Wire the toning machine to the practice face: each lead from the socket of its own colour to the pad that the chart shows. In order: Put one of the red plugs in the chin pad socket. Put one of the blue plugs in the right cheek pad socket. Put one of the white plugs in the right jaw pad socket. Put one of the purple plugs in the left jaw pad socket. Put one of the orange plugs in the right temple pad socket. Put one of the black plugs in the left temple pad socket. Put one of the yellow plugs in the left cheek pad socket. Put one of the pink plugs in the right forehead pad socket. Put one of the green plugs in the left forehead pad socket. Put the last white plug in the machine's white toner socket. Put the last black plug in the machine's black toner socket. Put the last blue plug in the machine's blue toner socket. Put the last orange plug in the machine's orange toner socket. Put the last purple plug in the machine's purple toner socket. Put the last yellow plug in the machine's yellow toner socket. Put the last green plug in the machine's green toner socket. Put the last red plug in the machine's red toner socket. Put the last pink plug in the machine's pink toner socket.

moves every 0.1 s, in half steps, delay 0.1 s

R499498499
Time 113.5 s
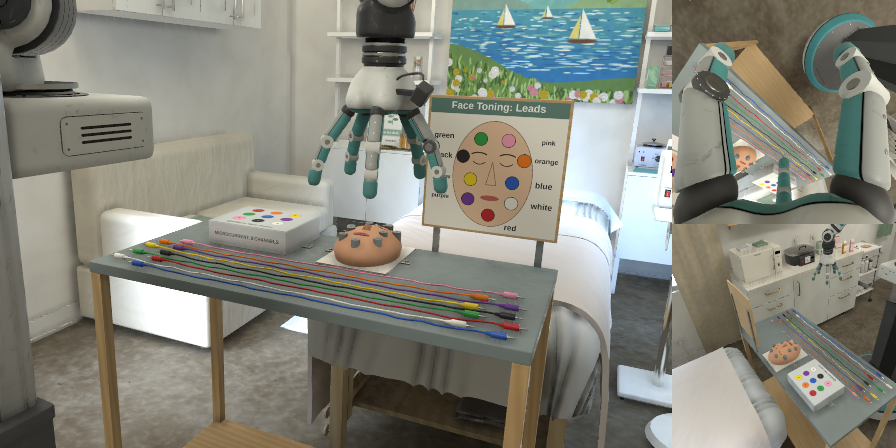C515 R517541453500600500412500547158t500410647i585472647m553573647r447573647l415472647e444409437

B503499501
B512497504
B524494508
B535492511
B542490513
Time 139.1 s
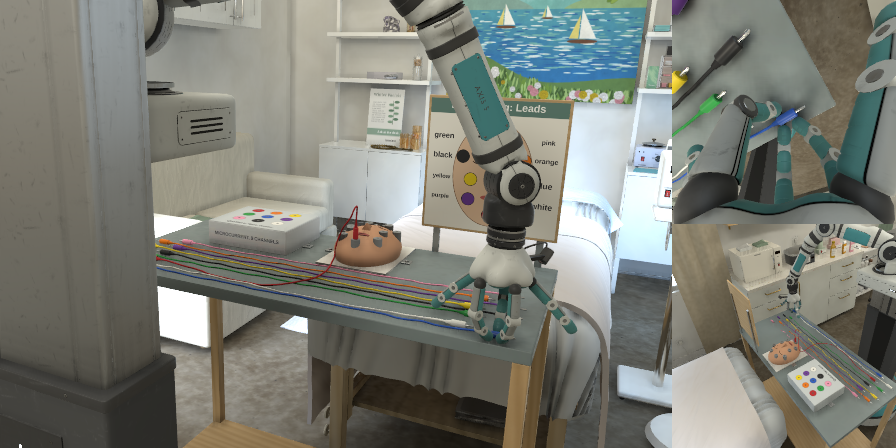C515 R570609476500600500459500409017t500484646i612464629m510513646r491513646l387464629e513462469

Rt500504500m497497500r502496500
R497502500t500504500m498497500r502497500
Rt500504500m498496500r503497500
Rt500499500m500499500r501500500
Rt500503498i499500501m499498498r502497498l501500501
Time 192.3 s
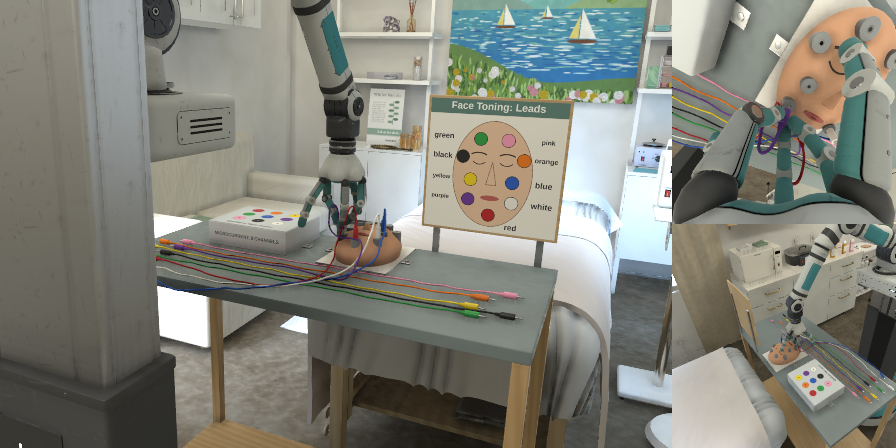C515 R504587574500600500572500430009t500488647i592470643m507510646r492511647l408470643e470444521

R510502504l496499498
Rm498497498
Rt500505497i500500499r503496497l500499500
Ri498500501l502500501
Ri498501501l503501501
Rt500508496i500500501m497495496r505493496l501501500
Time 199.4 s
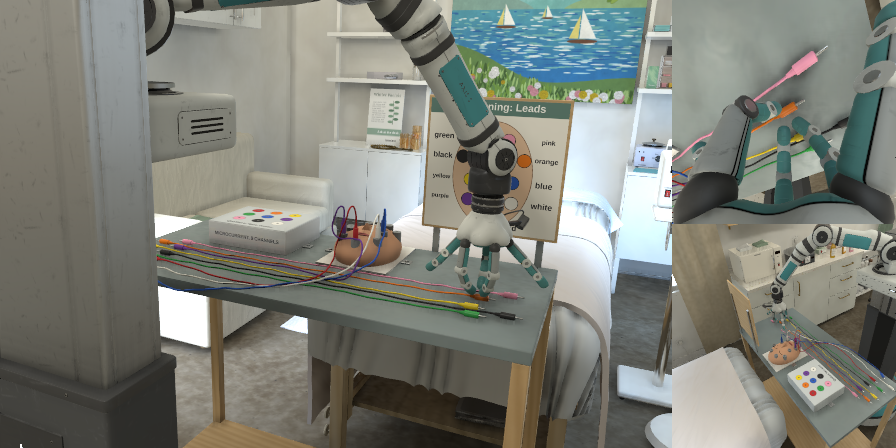C515 R572607519499600500460500409021t500481647i612463629m511515647r489515646l391464633e509470491

hold
hold
Rt500502500m499499500r501499500
Rt500505500m497496500r503497500
R496500499
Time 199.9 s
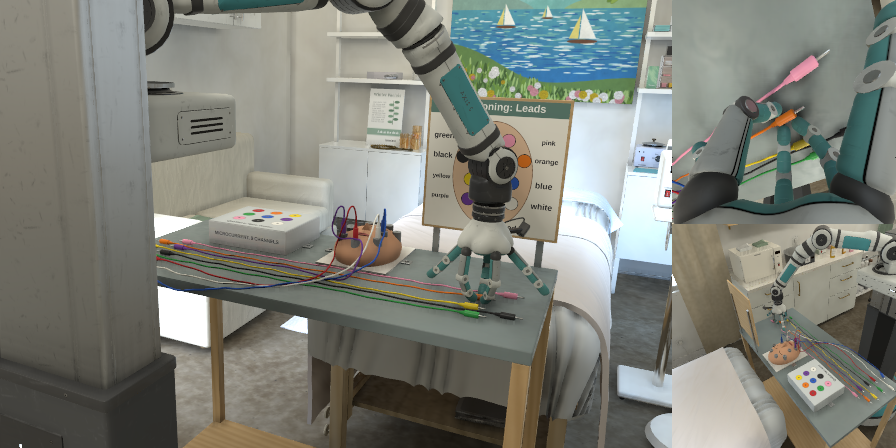C515 R573609519500600500460500409016t500485647i612463629m509513647r490514646l391464633e509471491

Rt500505500m497496500r503496500
Rt500505500m497496500r503496500
Rt500500499m500500499r503496500
Rt500502499m499498499r501499499
Rt500506497i498501502m497496497r502497497l498500498
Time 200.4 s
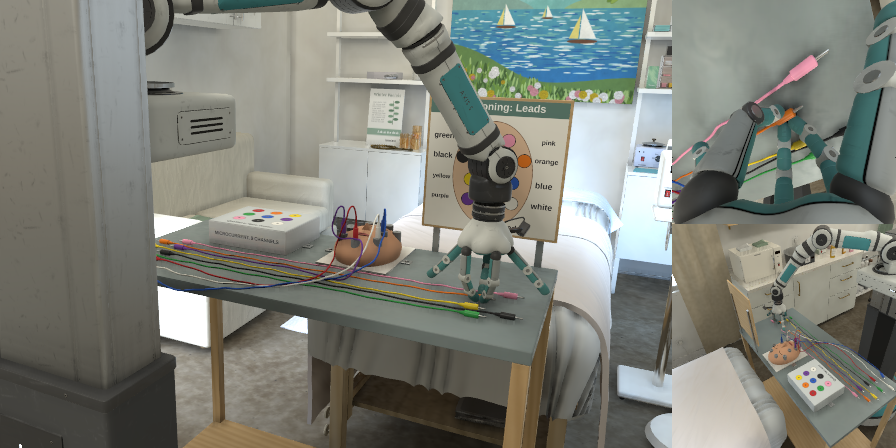C515 R572609519500600500460500409011t500486647i612463629m508511647r493511647l391464633e509471491

R497502500t500509496i494502505m496494497r502496497l502501502
Rt500507496l505502504
Ri494502505r503495497l505502504
Ri494502505l505502504
Ri494502505l506502504
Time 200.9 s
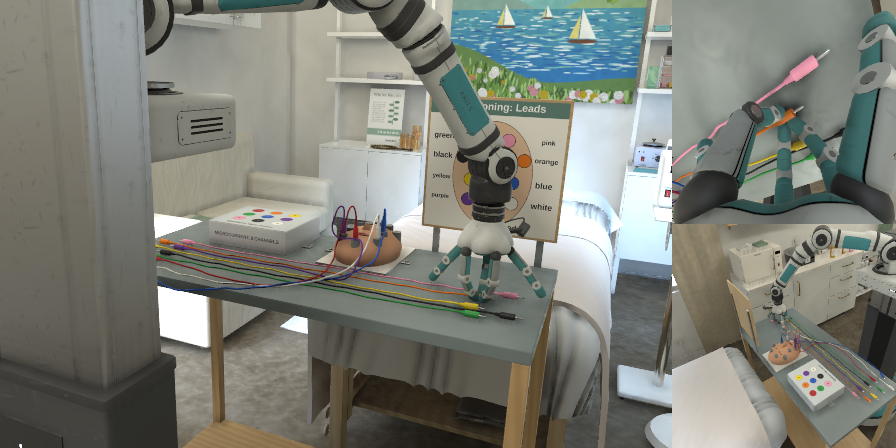C515 R573609519500600500460500409009t500488646i604466637m507510646r493511646l397467638e509471491

R496498499t500508496i494502504m497494497r503494497l504501503
R496480499t500509495i494502504m496493496r504493496
R493458502t500510495i495502503l502500501
R480428512503502500500i495502503l500500499
R459412522504504504500l499500500
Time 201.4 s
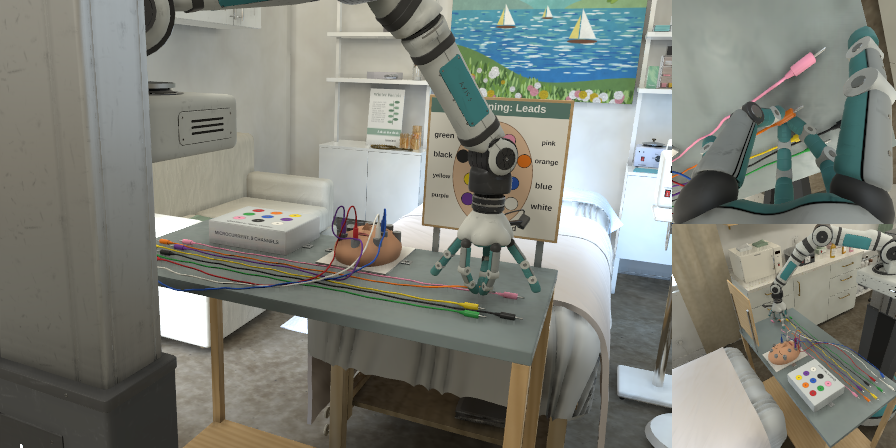C515 R570598520500600501459501409009t500488647i596469642m507510647r493511646l402468641e507463491

R437408534507504507500i496501502m495492495l503501501
R419416544509506508500i497501502l505502503
R406424551509506508500
R401432554509508508500i498501501m496492495l505502503
R396444559509510508500i499500500
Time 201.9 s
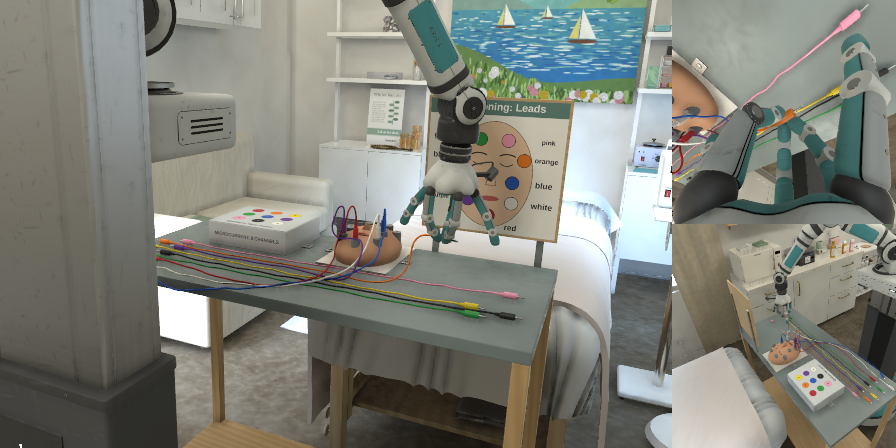C515 R549579532494599508454505411009t500488647i592470644m507510646r493511646l407470643e494440494

R395454560509512508500
R391466562510512507500i499500500
R388478562509512505500
R387488563507514507500i498501501
R388494564507514507500
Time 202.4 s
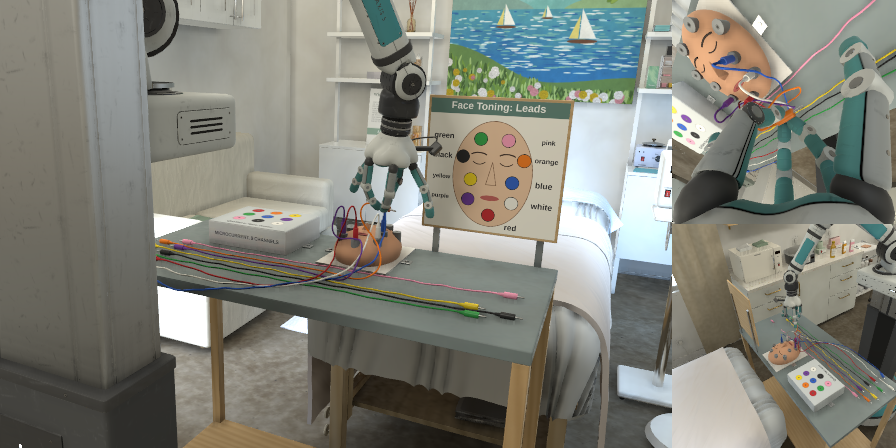C515 R516571551490598517442508419009t500488647i590471645m507510646r493511646l409471645e479429499

R388498564507514504500
R387498563507514504500
R388498562507514504500
R391502562507514504500
R399516556507512504500
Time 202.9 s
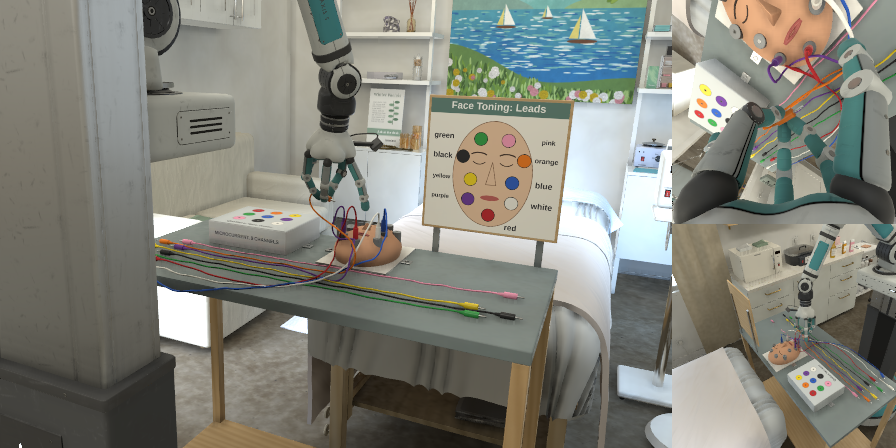C515 R489572568490597524433511427009t500488647i589471645m507510646r493511646l409471645e464425508

R416536547506510503500
R443562531504506501500
R469576518
R486568506
R492548503501500501500
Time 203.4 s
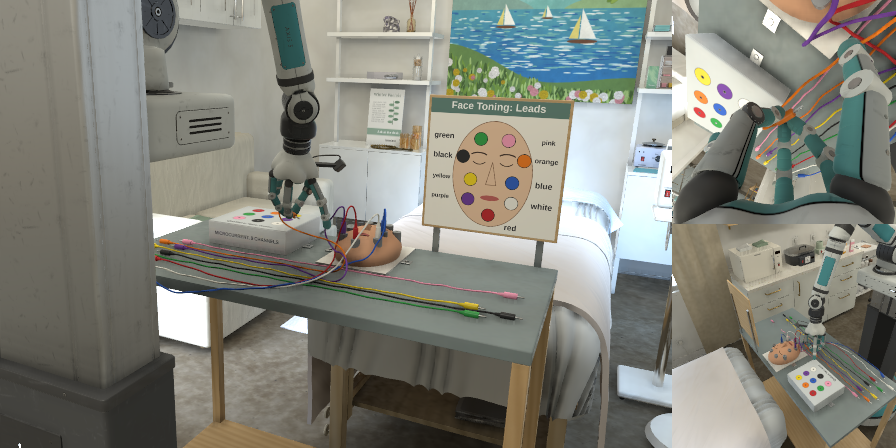C515 R475587576490596526429512431009t500488647i589471645m507510646r493511646l409471645e461435520

R494524500
R499506499
hold
hold
hold
hold
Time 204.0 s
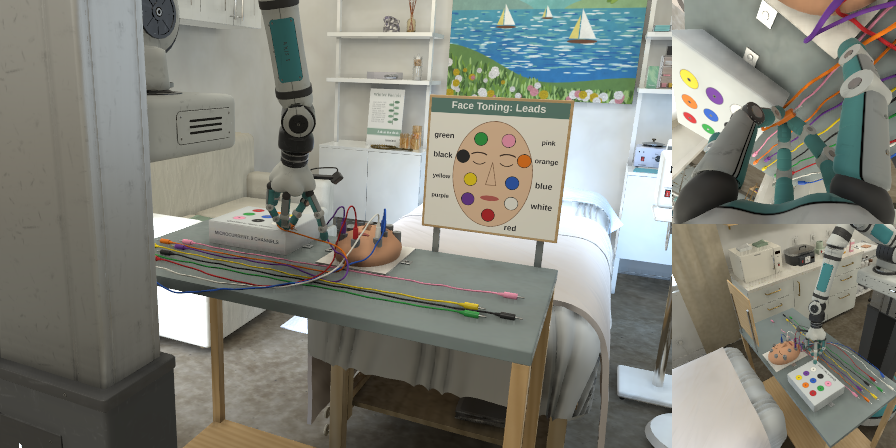C515 R474591576490596527429512431009t500488647i589471645m507510646r493511646l409471645e462438522

R504498496
hold
hold
hold
R499510501
R496522504t500508496m496494497r503495497
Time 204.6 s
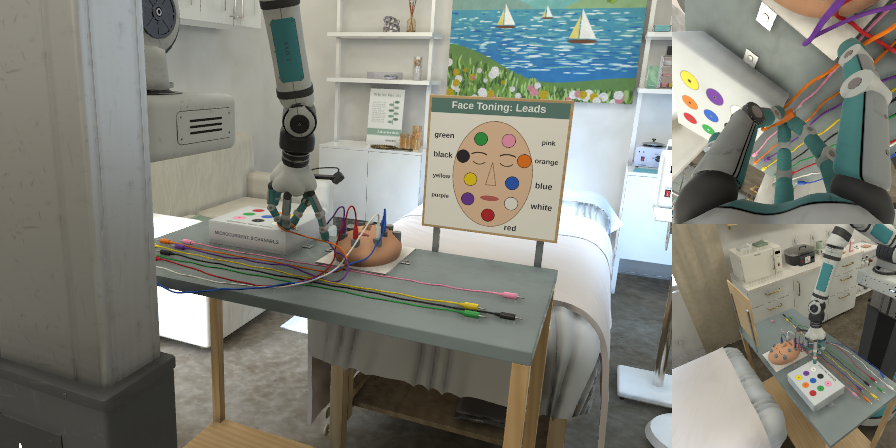C515 R475591576490596527429512431009t500488647i589471645m507510646r493511646l409471645e462438522

R496524504t500507496m496495497
R497520503t500506496m497495497
R499516501t500506497i501500499r502496498l500500499
R497520503i502499499m497495497l499499499
R496520504t500506497i504499498l498499498
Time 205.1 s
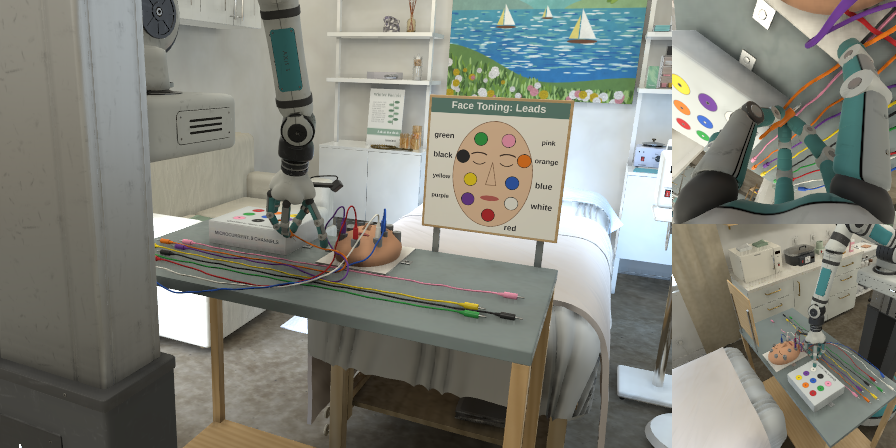C515 R474596577490596527429512431009t500488646i589471645m507510646r494511646l409471645e463443525

R496516504i504499498m497496498l497499498
Rt500505498i504499498l497499498
Ri503499498l497499499
Rm497497498r501497499l497499499
Ri502499499
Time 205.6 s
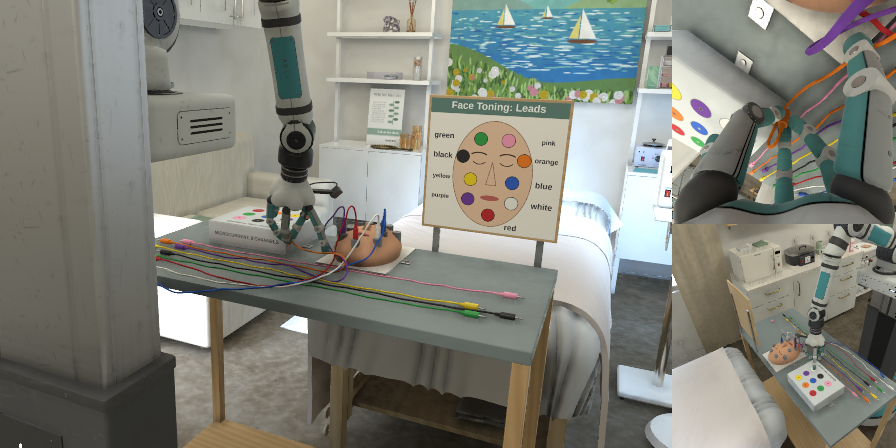C515 R474599578490596527429512431009t500488647i595469642m508510647r493510646l404469642e463445526

R499496499t500507496i502499499m496496497r502496498
R503480491t500510494i499500500m494493495r504493496l501500501
R507456484t500511494i496501502l503501502
R508418480i495502503
R508392483
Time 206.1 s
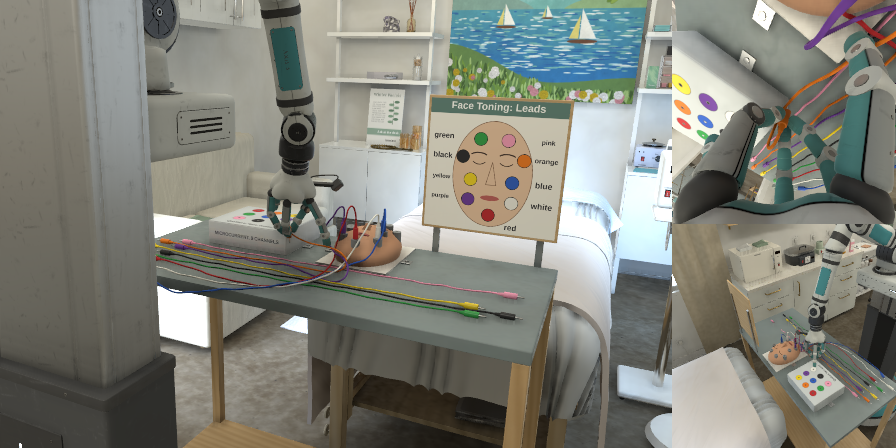C515 R475590576490596527429512431008t500489646i593470643m507510647r493511646l406469643e462437521

R514392488499492499500
R527412498496480499500i498501501m494492495l502501501
R560450507491454497500
R594482512490430493500
R619498515488414489500
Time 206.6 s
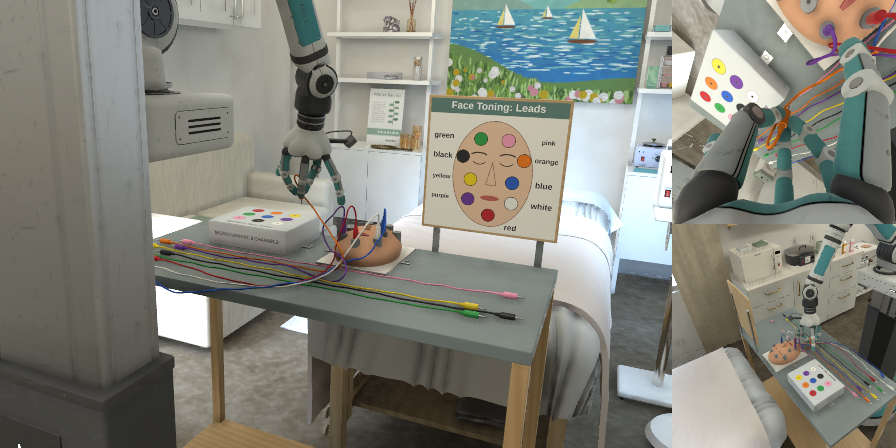C515 R490571577485598516463510408008t500489647i590471645m507510647r493510646l408470644e464429513

R629498513488404486500
R630498512491400483500i499500500l502500501
R629498513495402482500
R622498515498406482500
R612502513501414482500
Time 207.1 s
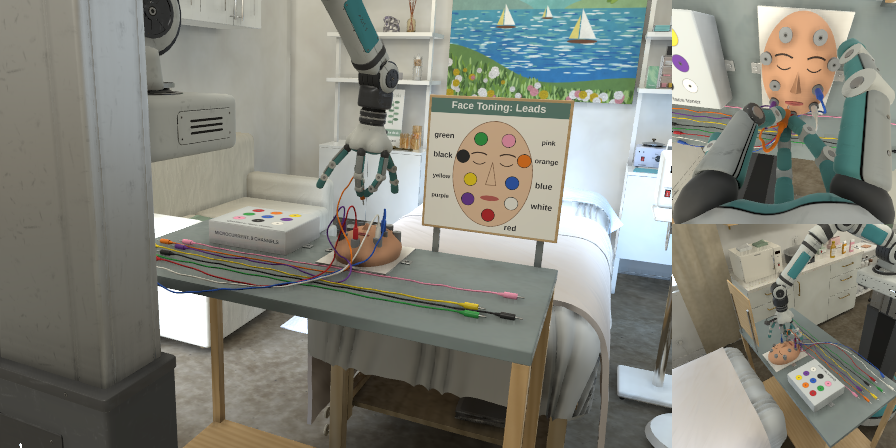C515 R522572580493600500544503410008t500489647i589471645m507510647r493510646l409470645e477445517

R582524510503436486500
R551546505503460491500
R521554501501480496500
R506548500
R499528499
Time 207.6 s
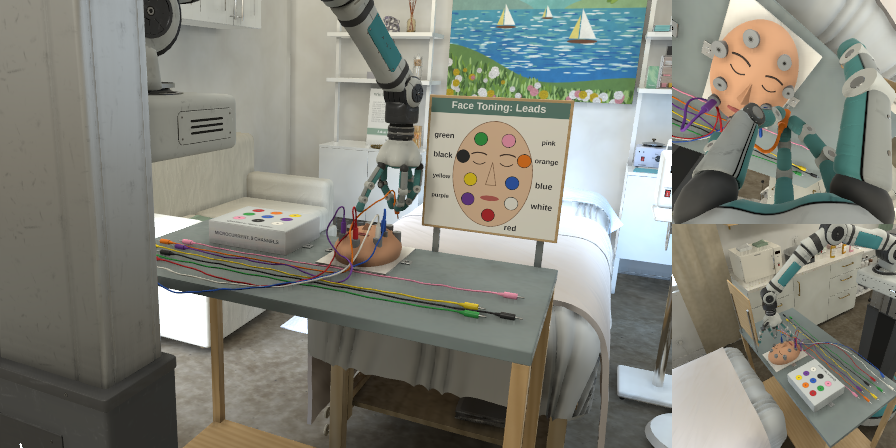C515 R536584582499600500572500431008t500489647i589471645m507510647r493510646l409470645e483458520

R499508499501500499500
hold
hold
hold
hold
R496498499
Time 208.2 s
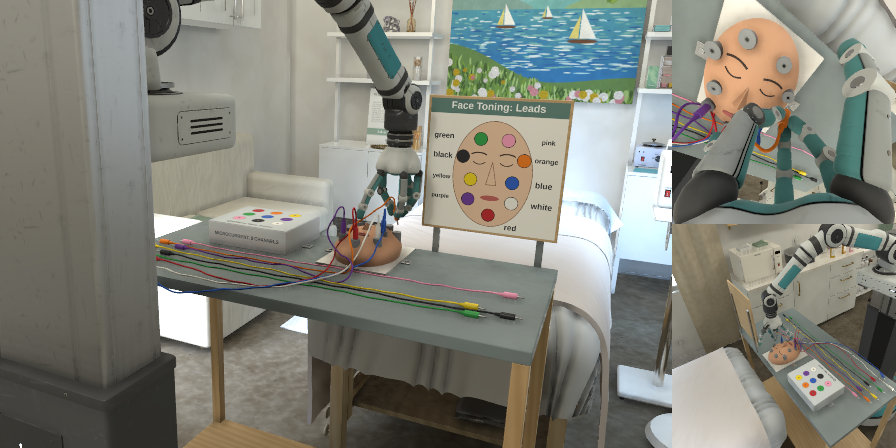C515 R536584582500600500572500431008t500489647i589471645m507510647r493510646l409470645e483458520

hold
hold
hold
R500506500t500509495m495493496
R500516503t500508495m496494496r504494496
R500518503t500507496r503495497
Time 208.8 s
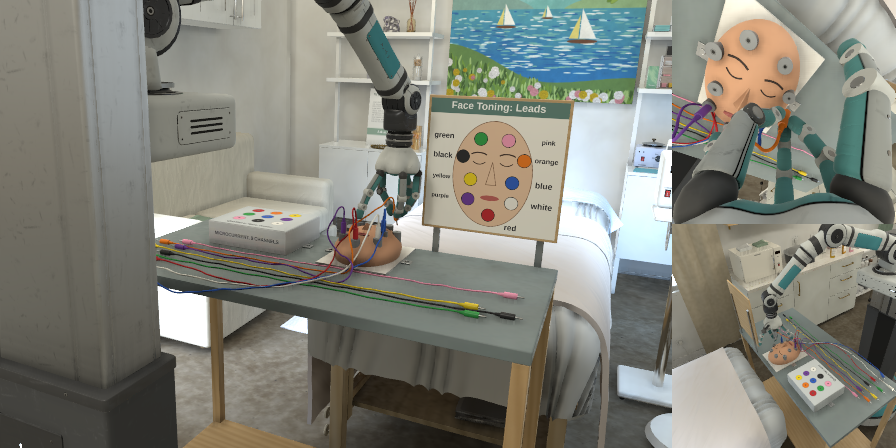C515 R535585582500600500572500431008t500489647i589471645m507510647r493510646l409470645e483460521

R501514501
R500510500m496495497
R499508499t500506497i501500500l500500499
R500504500l499500499
R504500501i502499499l499500499
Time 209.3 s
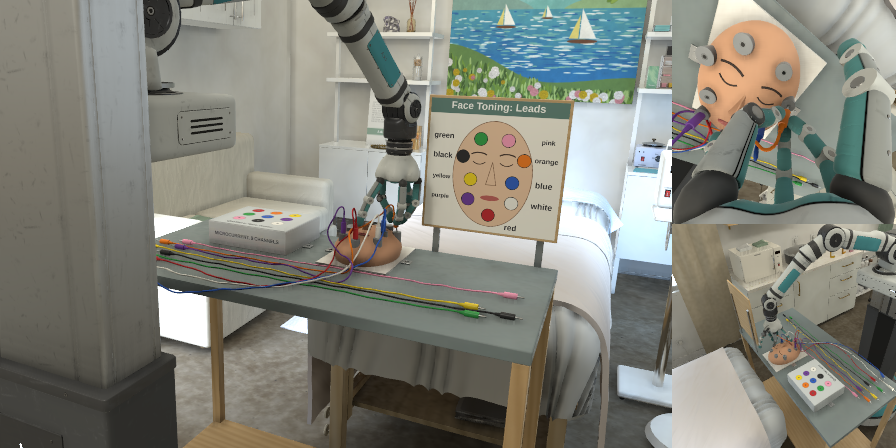C515 R535589583500600500572500431008t500489647i590471645m507510647r493510646l410470645e484463522

R507500504
R507502504i502499499m497495497l499500500
hold
Rr503496498l499500499
hold
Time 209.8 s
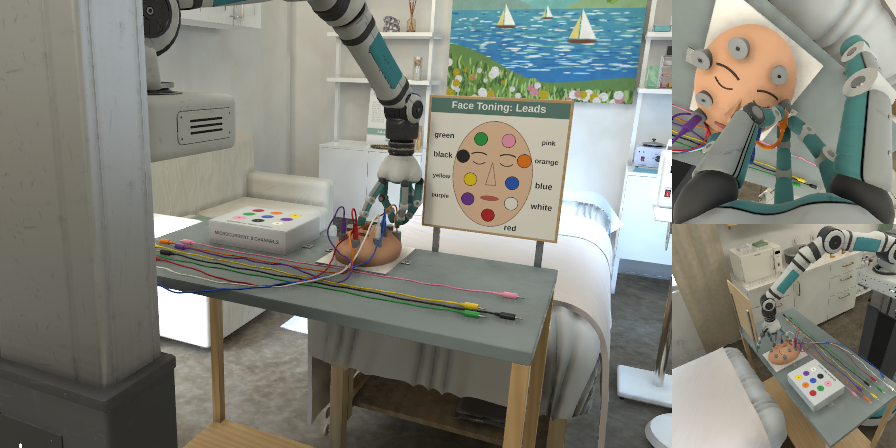C515 R537589584500600500572500431008t500489647i592470644m507510647r492510646l408470644e484464522

hold
hold
R503498497t500513492i504499498m493490493r507491493l496498498
R504498496t500523484m488482486r513483486
Rt500530476i501500499m484477479r517477480l499500500
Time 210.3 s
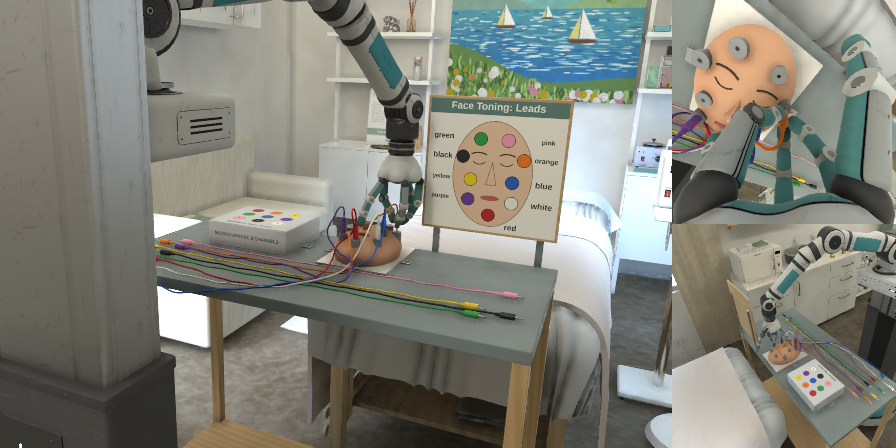C515 R537589584500600500572500431007t500489646i594470643m506509647r493510646l406469642e484464522

Ri497501501l503501502
R500502497i496501502l504502503
R500510497i497501502l504501502
R500516497i497501502
R499520496
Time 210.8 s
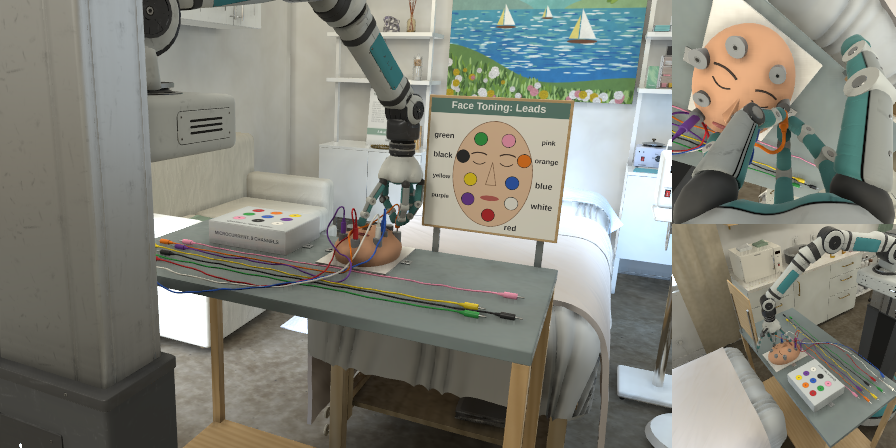C515 R537590584500600500572500431006t500490645i591471644m506509646r493510646l409470644e485466522

R497522494l502501501
R497528494
R497530492
R496530490
R496532490
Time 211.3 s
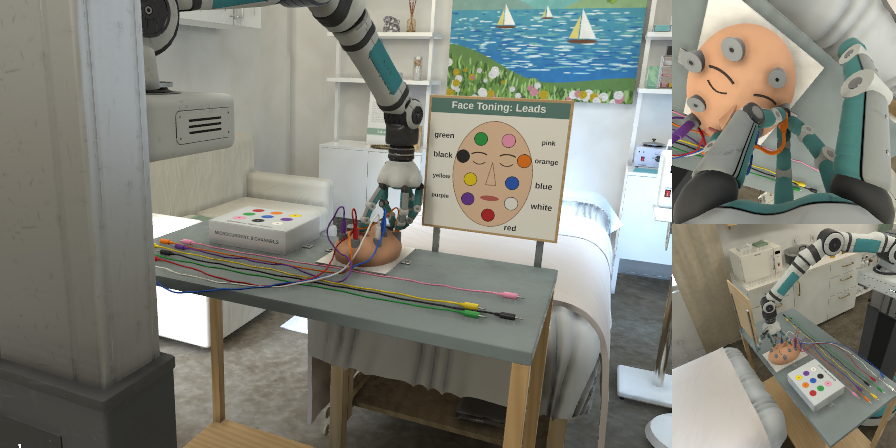C515 R537592584501600501572500431005t500490645i590471645m505509646r493509645l411471645e485467522

hold
hold
R497522492
R498514493
R499506496
R500498497m485478481
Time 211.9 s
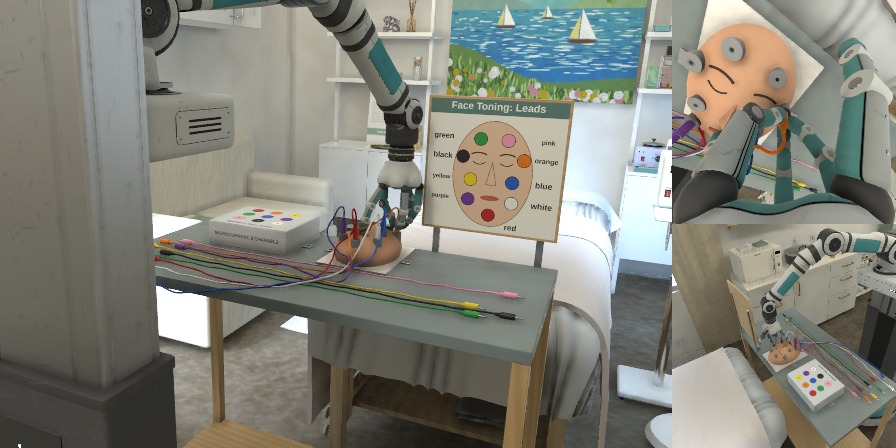C515 R537592584500600500572500431005t500490645i590471645m506509646r493509646l411471645e485467522

R500498497t500521485i506498497m489484487r512484487l494498497
R500498497t500505495i514495491m498496496r503496496l485495491
Rt500493500i518494488m505505500r497505500l482494489
Rt500491501i515495489m506507501r496506501l485495489
Rt500491502i510497493m506507502r496506502l489497491
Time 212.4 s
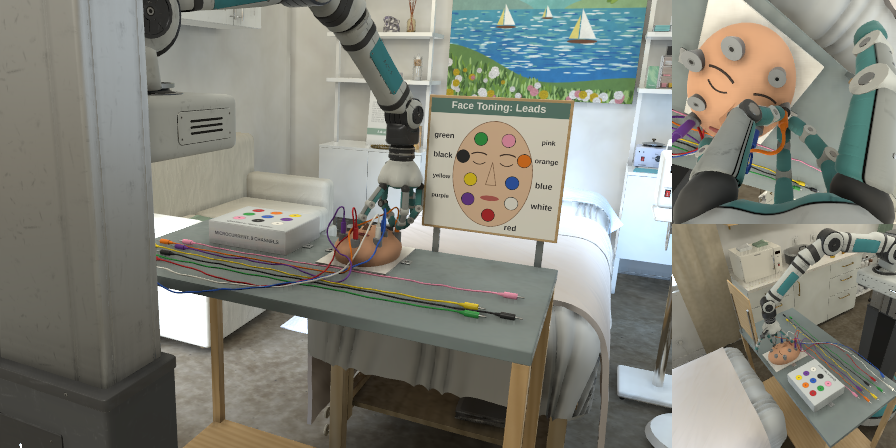C515 R537592584500600500572500431018t500483646i608465633m510514646r490514646l392465634e485466522

Rt500496501i506498495m503503501l496499496
Rm500501500r499501500
Rt500501500l496499496
Rm499500500l496499496
Rl496499496
R499494499
R499476499
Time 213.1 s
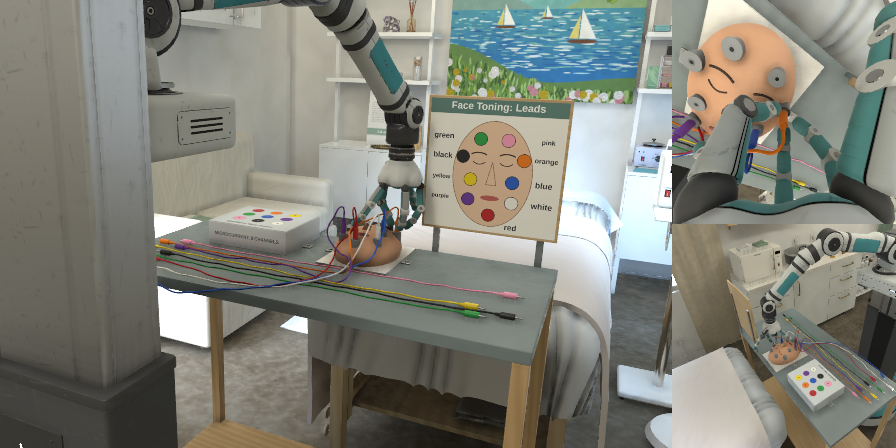C515 R537591584500600500572500431023t500481647i612463629m511516647r489515646l392465634e485466522

R499454496
R494430486
R487420471l496498496
R472440437
R463472403500504500500
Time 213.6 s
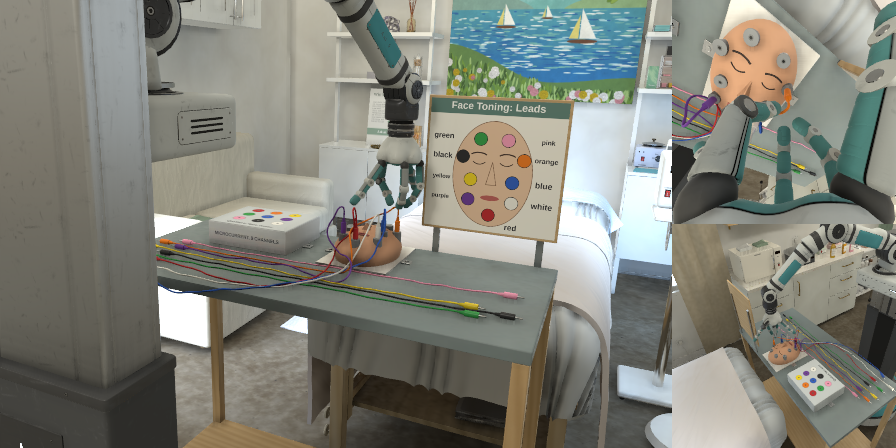C515 R534576577500600500572500431022t500481647i612463629m511516647r489515646l391465633e481449517

R481492384500518500500
R509498381499536501500l496499496
R544500385499556501500
R570502393499568501500
R581508395499570501500
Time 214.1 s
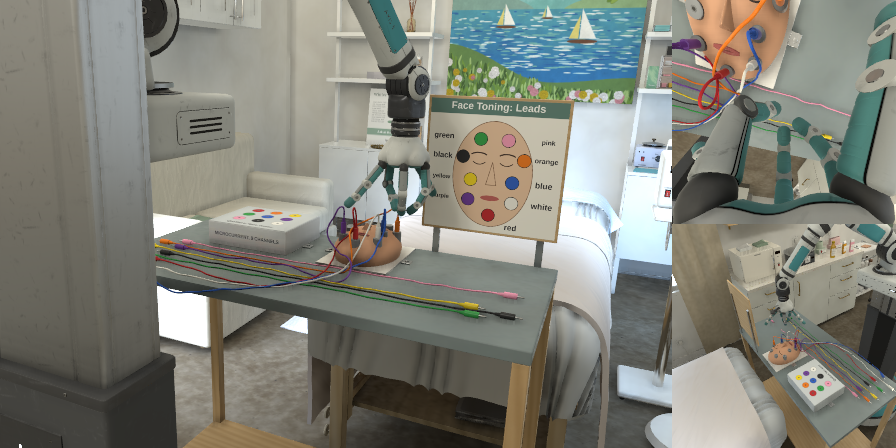C515 R540575547500600501540501408022t500481647i612463629m511516647r489515646l391465633e485438503

R580516394500568500500
R576526395499562499500
R572538397499556499500
R569550400499548499500
R566558403500542500500
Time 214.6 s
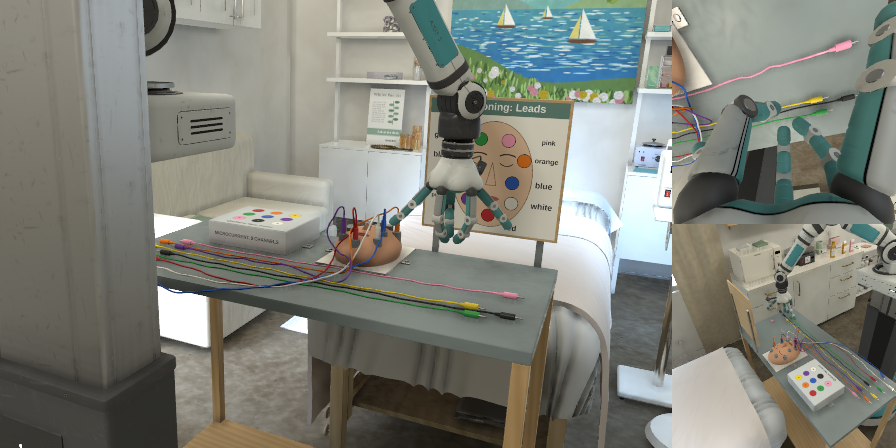C515 R562586516499600500481500402022t500481647i612463629m511516647r489515646l391465633e499445490

R560564408500536500500
R554566416499530499500
R537552436499520499500
R523532459500512497500
R510514481500506497500
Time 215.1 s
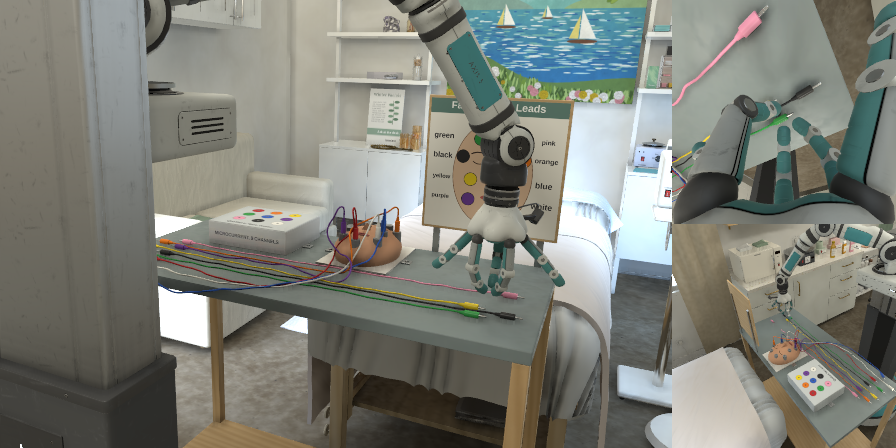C515 R574599499499600501461500408022t500481647i612463629m511516647r489515646l391465633e509459480

hold
hold
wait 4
R497496500
hold
hold
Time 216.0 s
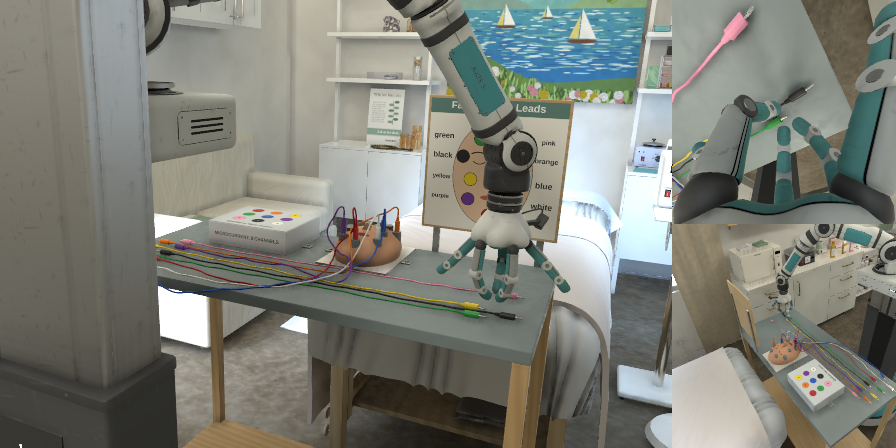C515 R574600499500600500460500408022t500481647i612463629m511516647r489515646l391465633e509460480

hold
R510510493500502500500
R522522488
R521534490500502500500
R514538494
R506530497
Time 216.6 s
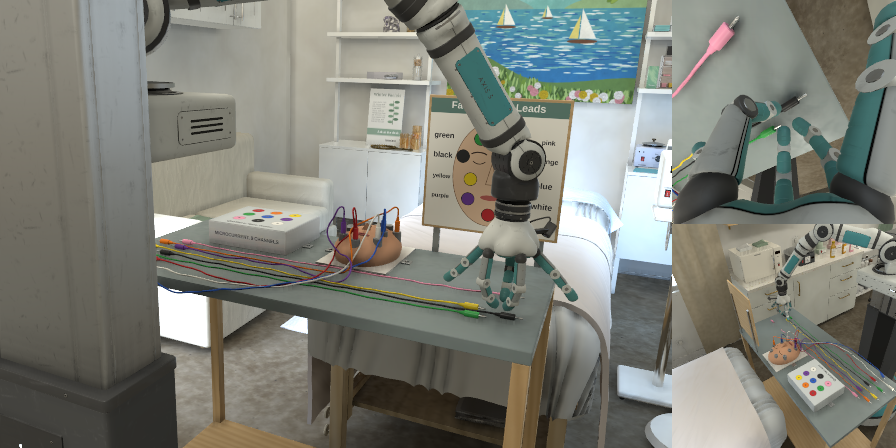C515 R578605497499600500459500409022t500481647i612463629m511516647r489515646l391465633e512468479

R500518497
R497508497
hold
hold
Rt500501500m500499500r501499500
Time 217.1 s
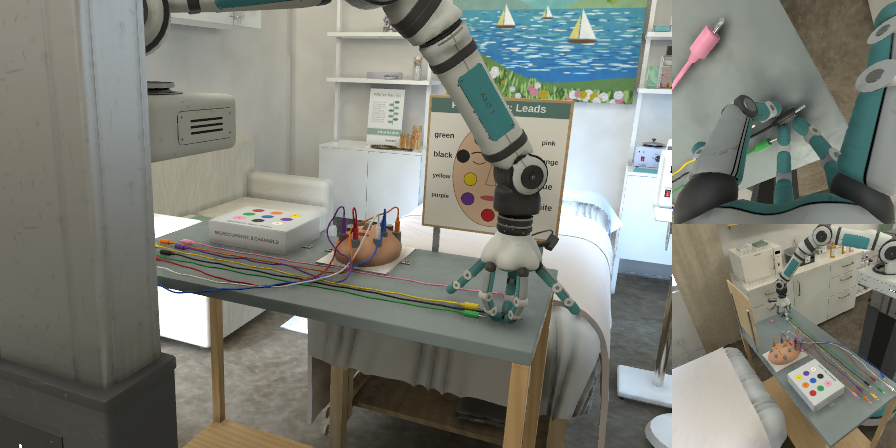C515 R579609497500600500459500409021t500482646i612463629m510515646r489515646l391465633e513470479

Rt500505500m498496500r503497500
hold
Rt500505500m498496500r503496500
Rt500505500m497496500r503496500
Rt500505500r503496500
Rt500501499m500499499r501499499
